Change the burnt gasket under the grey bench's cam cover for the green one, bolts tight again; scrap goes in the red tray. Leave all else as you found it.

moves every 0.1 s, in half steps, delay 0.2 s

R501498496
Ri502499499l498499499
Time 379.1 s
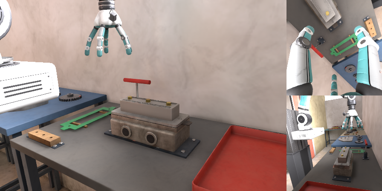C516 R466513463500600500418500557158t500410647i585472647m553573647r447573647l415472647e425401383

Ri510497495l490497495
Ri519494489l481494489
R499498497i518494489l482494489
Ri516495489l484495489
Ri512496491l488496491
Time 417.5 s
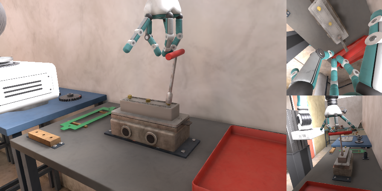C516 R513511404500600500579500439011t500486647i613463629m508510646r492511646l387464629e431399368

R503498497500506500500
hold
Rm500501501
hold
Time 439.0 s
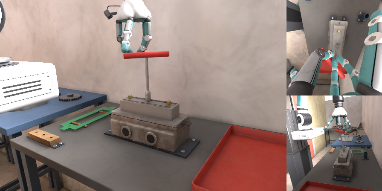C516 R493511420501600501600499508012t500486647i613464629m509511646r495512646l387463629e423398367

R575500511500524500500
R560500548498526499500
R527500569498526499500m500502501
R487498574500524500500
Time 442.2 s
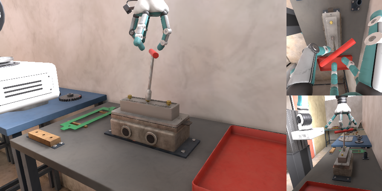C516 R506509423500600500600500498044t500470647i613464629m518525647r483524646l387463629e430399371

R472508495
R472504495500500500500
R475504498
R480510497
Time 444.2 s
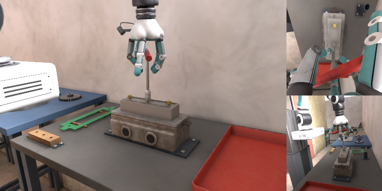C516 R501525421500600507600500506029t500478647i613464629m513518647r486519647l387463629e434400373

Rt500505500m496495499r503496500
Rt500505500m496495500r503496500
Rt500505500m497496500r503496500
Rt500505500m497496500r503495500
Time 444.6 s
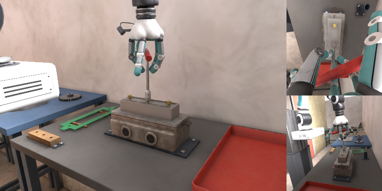C516 R501525421500600507600500506017t500484647i613464629m509512647r490514647l387463629e434400373

Rt500505500m497495500r503495500
Rt500506500m497495500r503495500
Rt500502499m497496500r501498499
Rt500509494i497501502m495493494r506493494l502501502
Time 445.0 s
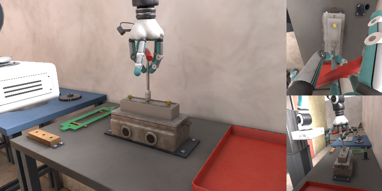C516 R501525421500600507600500506007t500489648i613464629m506508648r492510648l387463629e434400373

Rt500517488i494502505m490488489r510487489l505502504
Rt500522484i494502505m488485485r513484486l507502506
Ri494502505m489485487r512485488l506502505
Rt500520486i494502505l506502505
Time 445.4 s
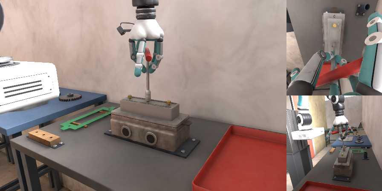C516 R501525421500600507600500506004t500490646i609465632m505507647r493509647l390464632e434400373

Ri494502504r511484488l506502505
R498496506494500500500i494502504l506502504
R498496512487500500500i493502504l506502504
R501498511490500499500i493502504l506502504
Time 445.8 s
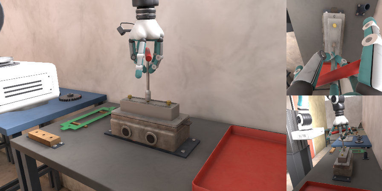C516 R501526422500600506600500506003t500491646i602467638m505507646r493509647l397467638e434400373

Ri494502504l506502504
Ri495501503
Ri495501503
R499496497500496500500i495501503
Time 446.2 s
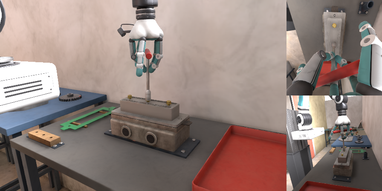C516 R501526423500600500600500506003t500491646i595469642m505507646r493509647l404469642e435401376

R498496499499470502500
R498496499500440500500
R498498499500416500500
R499498497500404500500
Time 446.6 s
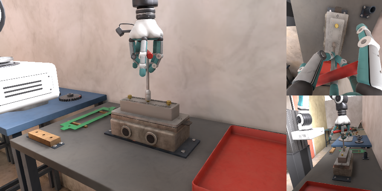C516 R501525423500600500598500522003t500491646i590470645m505507646r493509647l406469643e435401376

R501498498500398500500
R499496497500398500500
R498496499500398500500
R498498499500398500500
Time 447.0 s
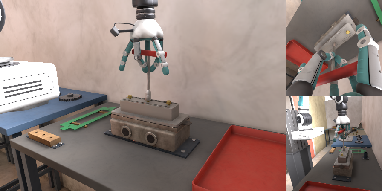C516 R501525424500600500558500581003t500491646i589471645m505507646r493509647l406469643e435401376

R499498497500404500500
R499496497500416500500
R499488497500448500500
R499480497500478500500
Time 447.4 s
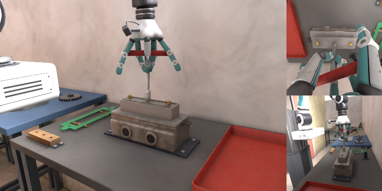C516 R501525424500600500488500599003t500491646i589471645m505507646r493509647l406469643e435401376

R498468499500496500500
R494460511500508500500
R486472546500530500500
R478488583500550500500
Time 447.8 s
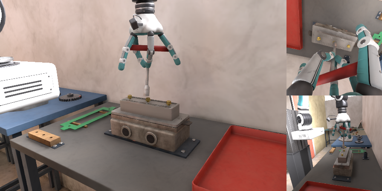C516 R500520424500600500472500596003t500491646i589471645m505507646r493509647l406469644e433400374

R473500603502560501500
R472508605504562499500
R472518600508556496500m489486488r512484487
R471528596512548496500
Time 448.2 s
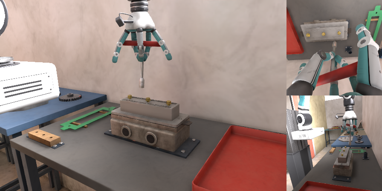C516 R496519443500600500510500600003t500491646i589471645m505507646r493509647l406469644e434402380

R472542592517540493500
R476552587522534491500
R478560577525528490500
R482564566522522491500
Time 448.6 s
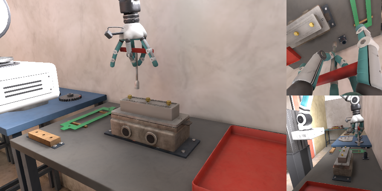C516 R490527465506599508543490590003t500491646i589471645m505507646r493509647l406469644e436406390

R488564540515512494500
R495558515507504498500
R500536500503502499500
hold
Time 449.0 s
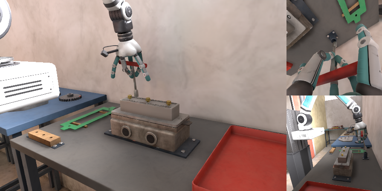C516 R486541478513597519554477581003t500491646i589471645m505507646r493509647l406469644e438411400

hold
Rt499519487
hold
hold
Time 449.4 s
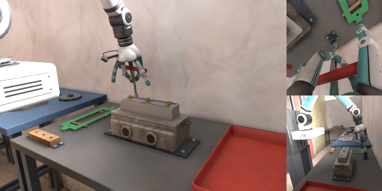C516 R486544478514597520554476580003t500491646i589471645m505507646r493509647l406470644e440412403

R501498496
R503498497
hold
R501496496
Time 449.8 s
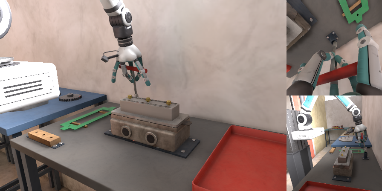C516 R486544478514597520554476581003t500491646i589471645m505507646r493509647l406469644e440412403

hold
hold
R504502495
R506508494
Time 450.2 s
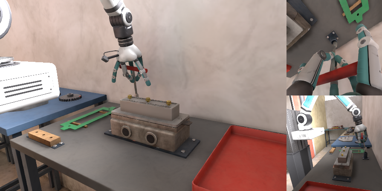C516 R486544478514597520554476581003t500491646i589471645m505507646r493509647l406469644e440412403

R505510493
R502506494
R498502493
R496498492
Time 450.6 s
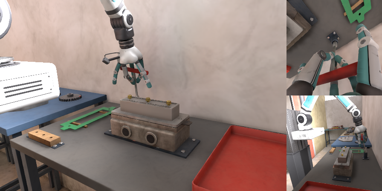C516 R487546477514597520554476581003t500491646i589471645m505507646r493509647l406469644e441413403

R503498503492500506500
R513500517483500513500
R517504523478500516500
R516504520478500516500
